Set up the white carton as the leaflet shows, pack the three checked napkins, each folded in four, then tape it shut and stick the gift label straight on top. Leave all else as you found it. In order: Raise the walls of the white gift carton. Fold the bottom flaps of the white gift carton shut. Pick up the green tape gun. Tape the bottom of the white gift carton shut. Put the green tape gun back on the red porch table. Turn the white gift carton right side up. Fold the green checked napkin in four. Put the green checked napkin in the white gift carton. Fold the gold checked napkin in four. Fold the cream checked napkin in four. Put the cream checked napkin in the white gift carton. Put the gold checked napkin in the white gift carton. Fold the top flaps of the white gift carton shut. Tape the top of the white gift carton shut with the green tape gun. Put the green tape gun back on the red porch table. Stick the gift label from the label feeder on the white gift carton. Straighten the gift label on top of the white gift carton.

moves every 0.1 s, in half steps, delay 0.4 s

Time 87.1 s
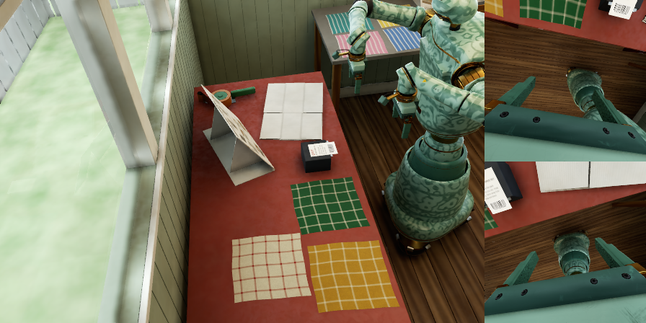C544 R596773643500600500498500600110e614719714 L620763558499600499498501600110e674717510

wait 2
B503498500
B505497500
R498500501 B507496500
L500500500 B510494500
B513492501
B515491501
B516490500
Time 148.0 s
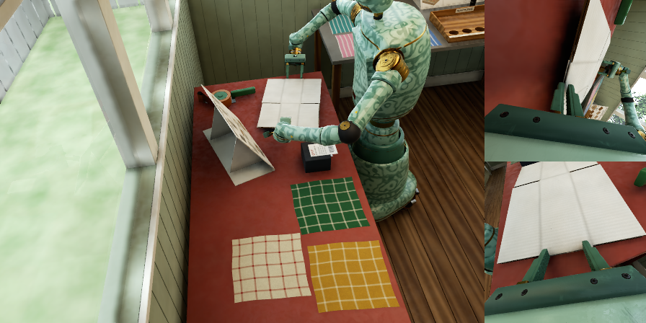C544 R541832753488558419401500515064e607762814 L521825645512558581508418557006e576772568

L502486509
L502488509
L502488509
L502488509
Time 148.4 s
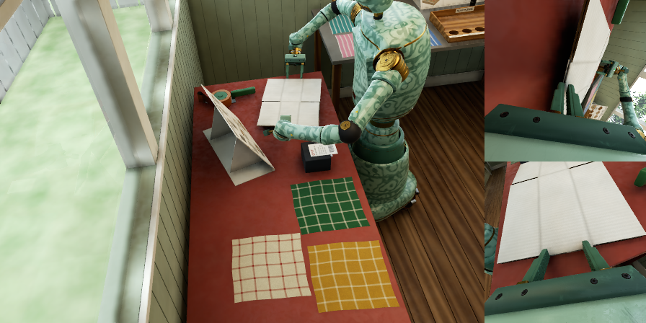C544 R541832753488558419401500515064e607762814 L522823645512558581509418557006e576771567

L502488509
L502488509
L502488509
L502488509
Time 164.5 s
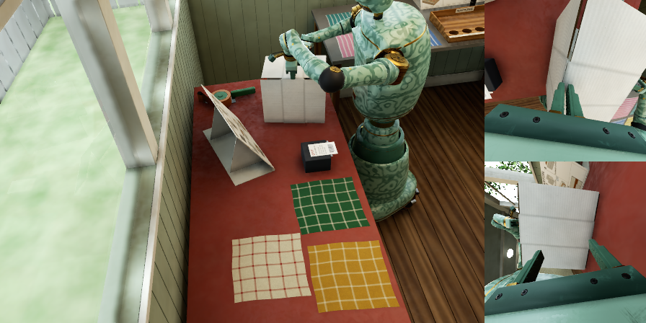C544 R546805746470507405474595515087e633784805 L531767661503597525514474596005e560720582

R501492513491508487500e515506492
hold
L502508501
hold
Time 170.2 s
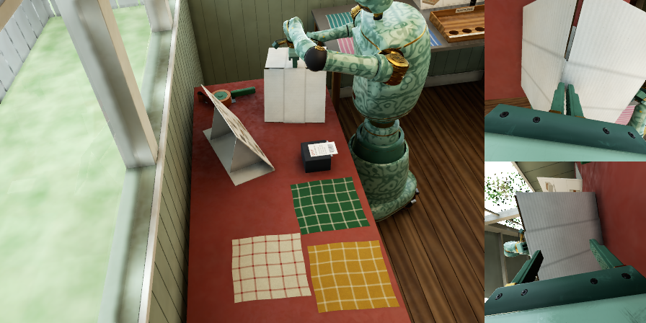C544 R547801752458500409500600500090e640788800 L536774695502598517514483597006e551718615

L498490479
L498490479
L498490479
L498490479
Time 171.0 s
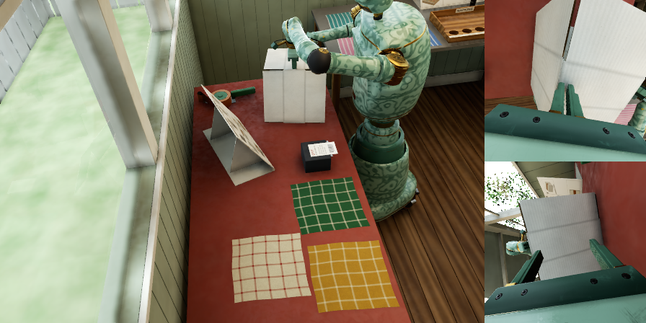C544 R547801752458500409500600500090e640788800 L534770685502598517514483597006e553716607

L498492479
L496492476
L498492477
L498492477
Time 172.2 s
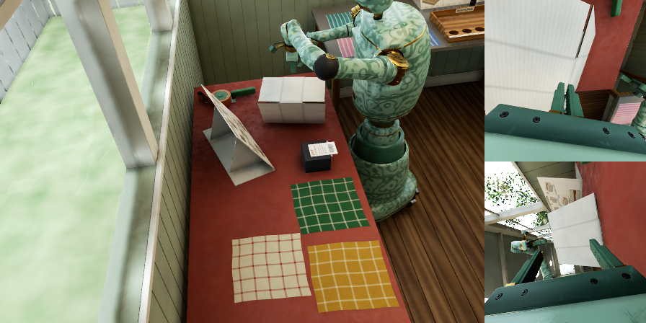C544 R547801752458500409500600500090e640788800 L532765670502598517514483597006e557714593

hold
L500500500
hold
hold
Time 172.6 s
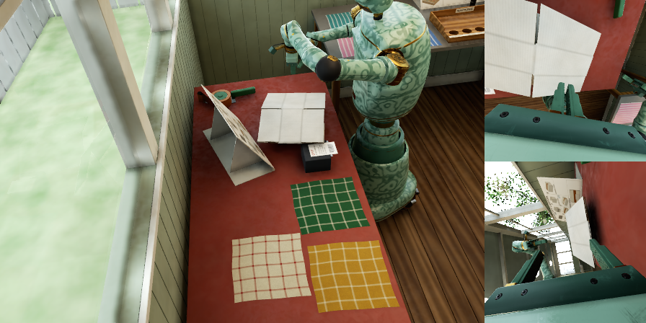C544 R547801752458500409500600500090e640788800 L532764666502598517514483597006e558714590

hold
hold
B496501500
B486505500
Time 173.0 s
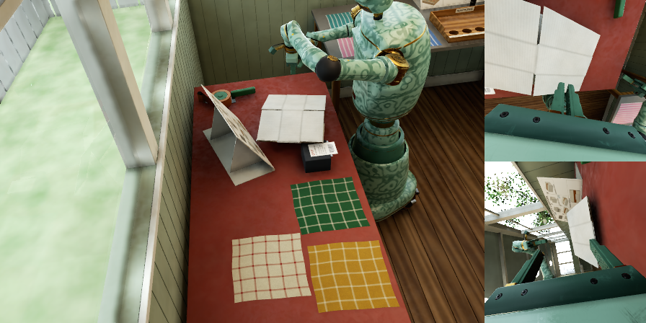C544 R547801752458500409500600500090e640788800 L531764666502599517514483597006e558714590

L504496499502500501500 B472510500
B459514500
L509496496 B453516500
B451517500
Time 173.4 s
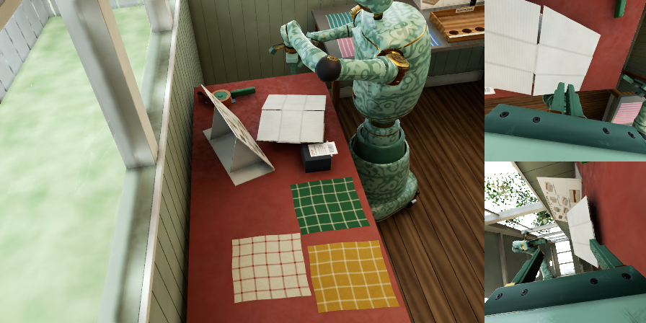C544 R547801752458500409500600500090e641788800 L532764666502599517514483597006e559714590

B453516500
B461513500
B474509500
B489504500
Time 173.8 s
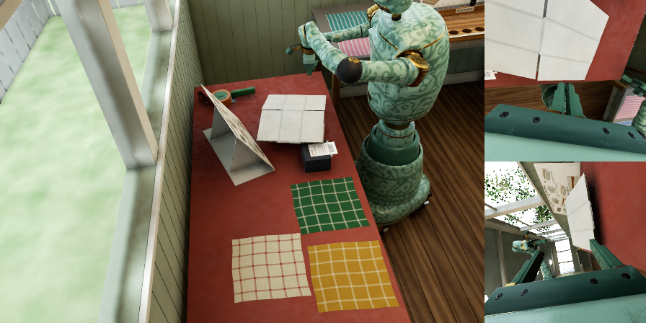C544 R567801746458500409500600500090e657788795 L552764660502598518514482597006e576714585

hold
hold
hold
hold
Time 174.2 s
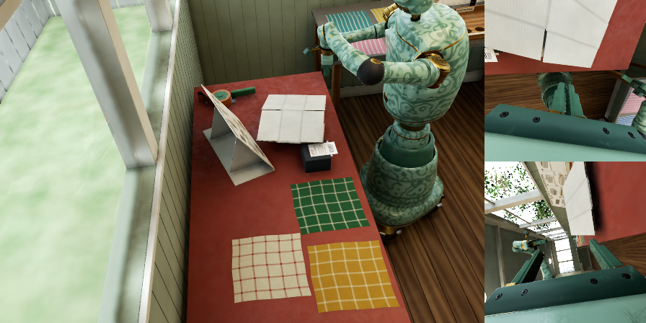C544 R582800741458500409500600500090e674788790 L567763655501598518514482597006e592714579

hold
hold
R500500492509500513500e504522480
R502502484520500526497e507540462
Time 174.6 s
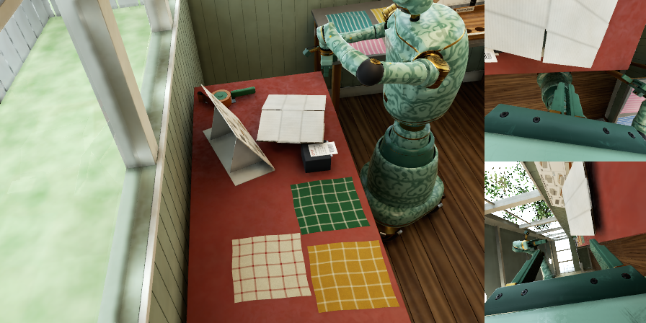C544 R581801741458500409500600500090e675788789 L566764655502598518514482597006e593714579

R501504482523502529500e507534467
R501504484523502527500e506520479
R500504485523500527500
R501504484523500529497
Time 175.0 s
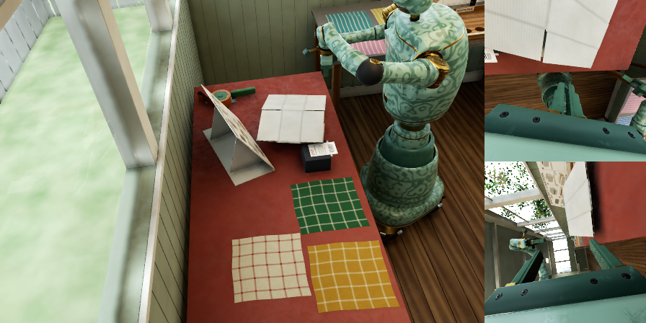C544 R581801740458501409493600505089e675790788 L566764655502598518514482597006e593714579

R501504482523500529500
R501504484523500529500
R501504484523500529500
R501504484523502529497
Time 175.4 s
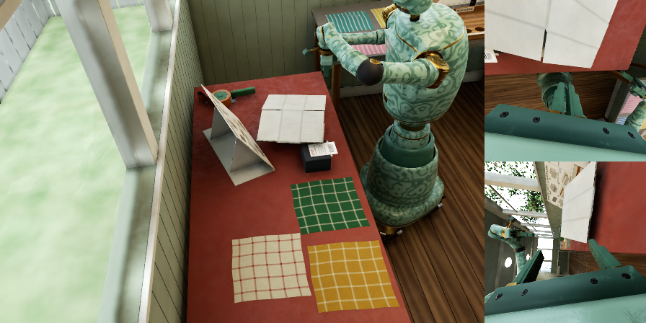C544 R581802736456508410471593523084e677796782 L566764655502598518514482597006e593714579

R501504484523502529500
R500504485523500529500
R498502485521500527500
R499502483521502527497
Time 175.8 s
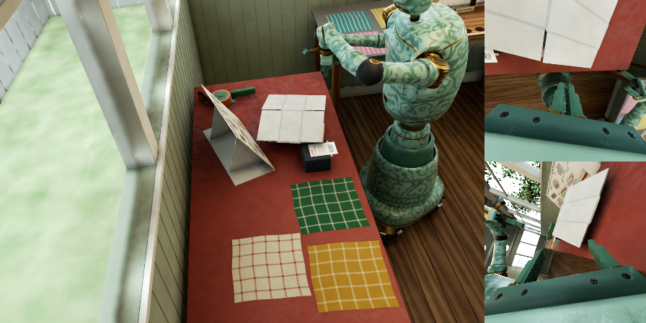C544 R581803733454514413452579538081e678800777 L566764655502598518514482597006e593714579

R501504484523502529500
R501504484523500529500
R499502483523500529500e504520464
R498502485523500529500e505520460
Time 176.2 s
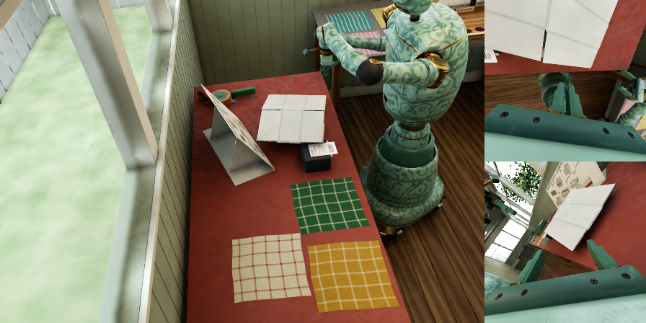C544 R580804729449518416437559551078e679803772 L566764655502598518514482597006e593714579

R500502485523500529500
R501502484523502529496
R501504484523502527500
R499502483523500527500
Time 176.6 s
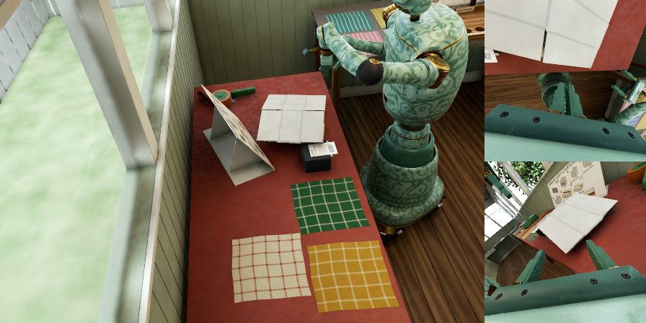C544 R580805726444521419426533559078e680807764 L566764655502598518514482597006e593715579

R498502485523500529500
R500502485521502529497
R501502484521502529500
R499502483523500529500e506510450
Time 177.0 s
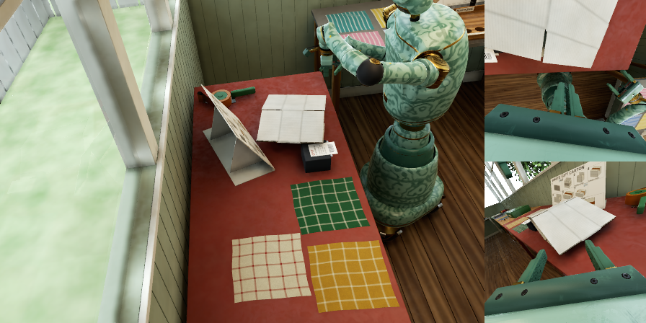C544 R580806722439522424423505563074e682811756 L566764655502598518514482597006e593714579

R498502485523500529500e503508451
R500500485523502529497e507504454
R501500484523502527500e507502454
R501500484521500527500e505502454
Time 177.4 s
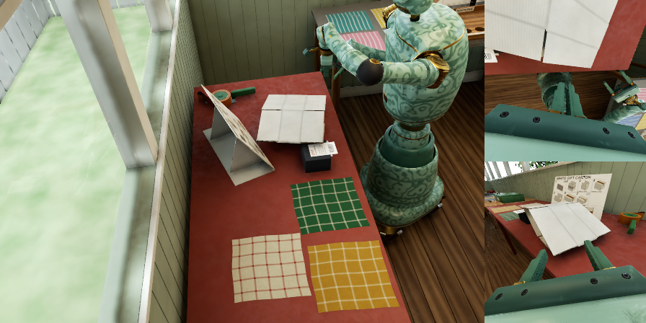C544 R579807719434521428425476562071e684813746 L566764655502598518514482597006e593714579

R498500485521500529500e504500455
R498502485523502529497e507498460
R501502484523502529500e514494481
R501500484523500529500e517494492
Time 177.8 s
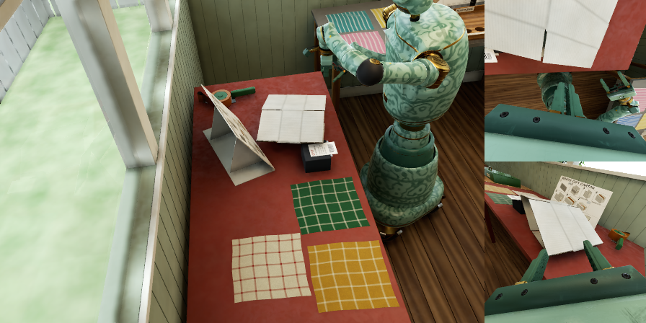C544 R579807715429518432434450555068e685814735 L566764655502598518514482597006e593714579

R500502485523500529500e517492499
R501500484521502529500e515494498
R501500484521502529500e516494502
R500500485523502529496e513494497
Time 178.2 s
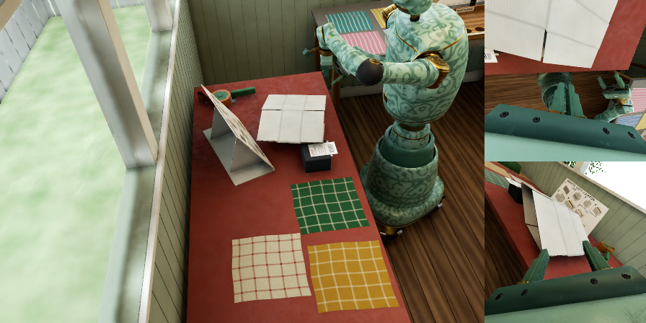C544 R579807712425514435448427544065e687814728 L566764655502598518514482597006e593715579

R500500485523500529500e508494492
R502502484523500529500e508496500
R501502484523502529500e509496496
R501500484521502527500e508498502
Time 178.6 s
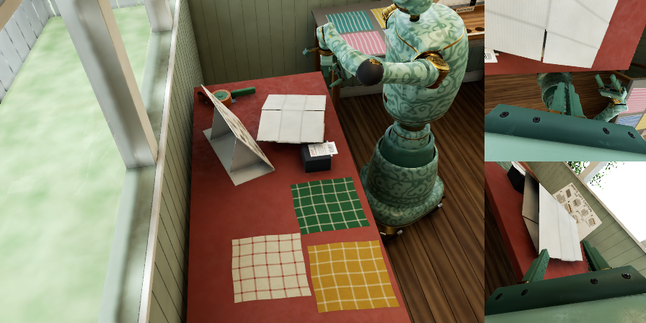C544 R578807708423508437467411530065e690812728 L566764655502598518514482597006e593715579

R501498490512500516500e508496540
R502500499e506494574
R501502502500500500500e504490588
Re497486591
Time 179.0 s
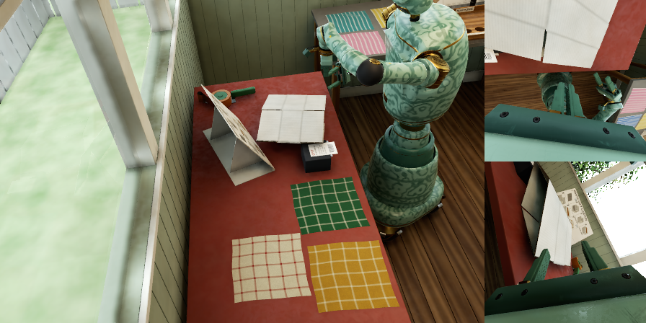C544 R578808705421501438488402514061e692811727 L566764655502598518514482597006e593715579

Re491484589
Re486482585
Re481478582
R500502492500506500495e486486548
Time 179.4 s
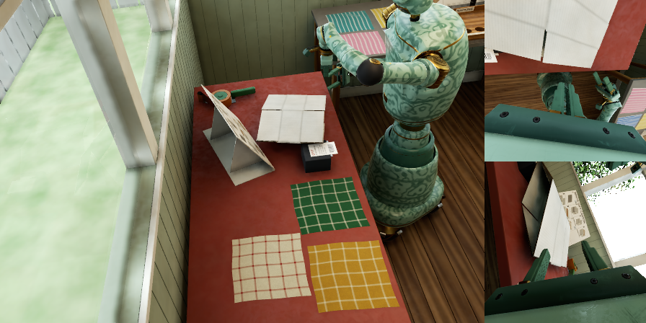C544 R578808704421500438492401510061e693810740 L566764655502598518514482597006e593715579

R499504466499520498500e510510465
R497502445494530498496e536526373
R495502438492534498500e546518322
R496504447493530496500e533502353
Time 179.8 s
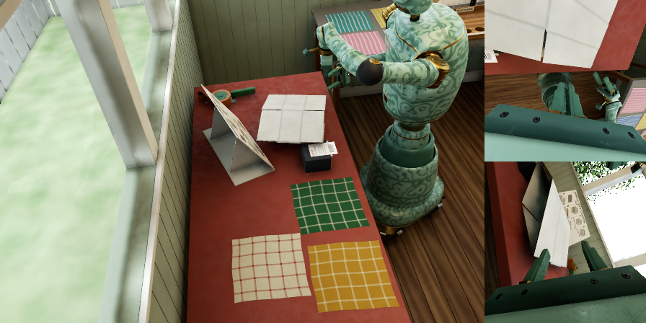C544 R578808704421500439492401510061e690806759 L566764655502598518514482597006e593714579

R499502475e510498449
R499500496e494502513
R501500502500500500500e491504533
Re492504529
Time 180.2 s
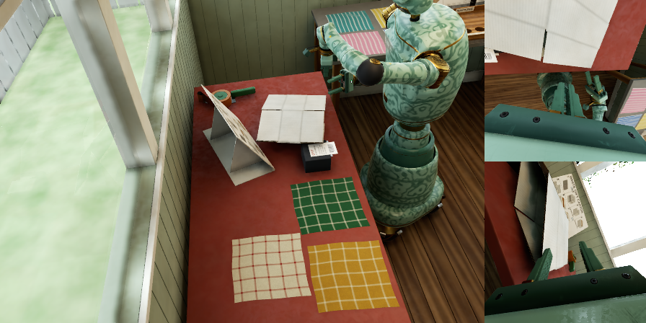C544 R577809692409499458493402516052e696809737 L566764655502598518514482597006e593714579

R501498498e492502523
Re493502519
hold
Re494502515
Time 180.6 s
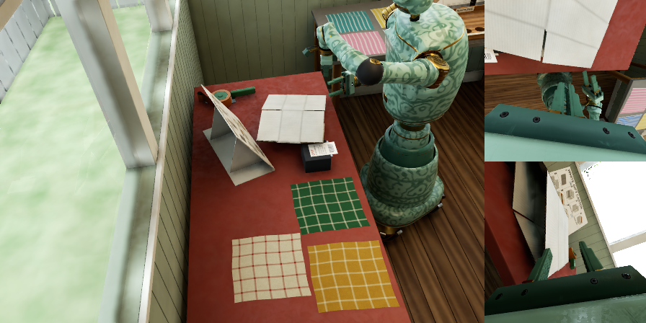C544 R577809691408499462493402518052e696809734 L566764656502598518514482597006e593715579

hold
Re494500515
hold
Re493502517
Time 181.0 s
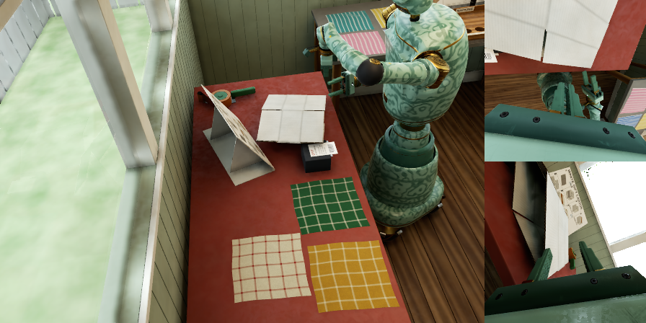C544 R577809691408499462493402518052e695809737 L566764655502598518514482597006e593715579

R501500498
Re491500516
hold
R502500501500498500500e489500524
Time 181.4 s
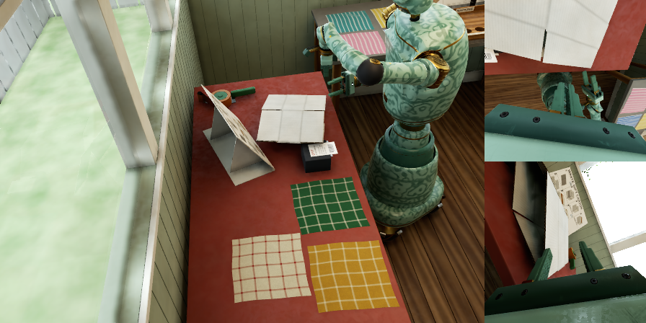C544 R577809691408499462493402518052e693810740 L566764655502598518514482597006e593714579

R501502488500506500496e499504489
R498502464496520499500e530500388
R498502456494524498500e539490353
R499500473496514499500e516492428
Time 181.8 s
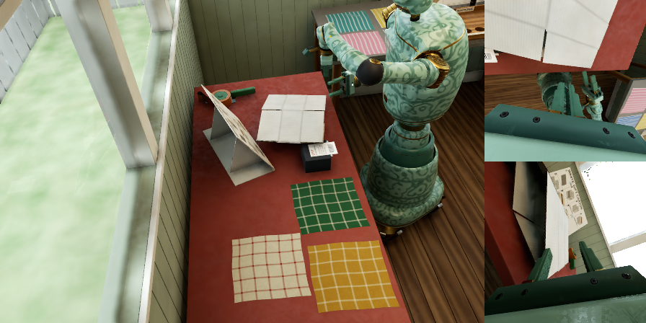C544 R577809691408499462494402518052e692810744 L566764655502598518514482597006e593714579

Re490506514
R499500504501500498500e473514559
R501500502e457518579
Re444518586
